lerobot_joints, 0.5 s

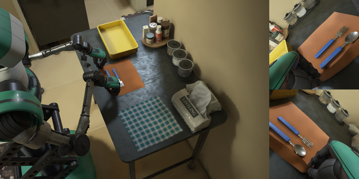R joints 36 9 -58 101 2 -85 52, 453 67 31, -3 0 -100, 99 15 -3, 0, tips 14 36 125, 21 50 125, 4 50 125, -12 47 122, -28 49 109. L joints 0 30 -1 120 27 -73 7, 449 267 30, -3 1 -100, -99 14 4, 0, tips 14 -36 126, 21 -49 125, 4 -48 126, -12 -47 122, -27 -49 109. Torso joints 241. Base. Camera 278 -775 1127, 21 58 -79, 93 -37 -2
{"right_j1.pos": 35.7, "right_j2.pos": 9.4, "right_j3.pos": -58.3, "right_j4.pos": 100.7, "right_j5.pos": 1.8, "right_j6.pos": -84.5, "right_j7.pos": 51.6, "right_grip.pos": 0, "right_thumb_x.pos": 14.2, "right_thumb_y.pos": 36.1, "right_thumb_z.pos": 124.8, "right_index_x.pos": 21.0, "right_index_y.pos": 50.1, "right_index_z.pos": 125.5, "right_middle_x.pos": 4.2, "right_middle_y.pos": 49.6, "right_middle_z.pos": 125.3, "right_ring_x.pos": -12.4, "right_ring_y.pos": 46.9, "right_ring_z.pos": 122.0, "right_little_x.pos": -28.0, "right_little_y.pos": 49.2, "right_little_z.pos": 109.4, "left_j1.pos": -0.5, "left_j2.pos": 29.9, "left_j3.pos": -0.7, "left_j4.pos": 119.6, "left_j5.pos": 26.5, "left_j6.pos": -72.8, "left_j7.pos": 7.3, "left_grip.pos": 0, "left_thumb_x.pos": 14.3, "left_thumb_y.pos": -36.2, "left_thumb_z.pos": 125.6, "left_index_x.pos": 21.5, "left_index_y.pos": -49.0, "left_index_z.pos": 125.3, "left_middle_x.pos": 4.1, "left_middle_y.pos": -48.0, "left_middle_z.pos": 125.7, "left_ring_x.pos": -12.3, "left_ring_y.pos": -47.0, "left_ring_z.pos": 121.7, "left_little_x.pos": -27.4, "left_little_y.pos": -49.0, "left_little_z.pos": 109.4, "t1.pos": 241.1, "forward.pos": 0.0, "left.pos": 0.0, "turn_left.pos": 0.0}

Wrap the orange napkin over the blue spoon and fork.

{"right_j1.pos": 42.3, "right_j2.pos": 4.3, "right_j3.pos": -52.2, "right_j4.pos": 88.9, "right_j5.pos": 11.9, "right_j6.pos": -85.7, "right_j7.pos": 44.5, "right_grip.pos": 0, "right_thumb_x.pos": 16.5, "right_thumb_y.pos": 54.2, "right_thumb_z.pos": 119.4, "right_index_x.pos": 20.1, "right_index_y.pos": 41.5, "right_index_z.pos": 122.3, "right_middle_x.pos": 4.1, "right_middle_y.pos": 47.3, "right_middle_z.pos": 123.1, "right_ring_x.pos": -12.4, "right_ring_y.pos": 47.7, "right_ring_z.pos": 122.0, "right_little_x.pos": -27.7, "right_little_y.pos": 49.4, "right_little_z.pos": 109.4, "left_j1.pos": 15.5, "left_j2.pos": 29.3, "left_j3.pos": -6.3, "left_j4.pos": 107.6, "left_j5.pos": 30.0, "left_j6.pos": -82.7, "left_j7.pos": 6.5, "left_grip.pos": 0, "left_thumb_x.pos": 16.3, "left_thumb_y.pos": -56.1, "left_thumb_z.pos": 118.6, "left_index_x.pos": 20.5, "left_index_y.pos": -39.6, "left_index_z.pos": 121.8, "left_middle_x.pos": 4.2, "left_middle_y.pos": -42.7, "left_middle_z.pos": 123.7, "left_ring_x.pos": -12.2, "left_ring_y.pos": -47.2, "left_ring_z.pos": 121.7, "left_little_x.pos": -27.5, "left_little_y.pos": -49.4, "left_little_z.pos": 109.2, "t1.pos": 241.2, "forward.pos": 0.0, "left.pos": -0.2, "turn_left.pos": 0.0}
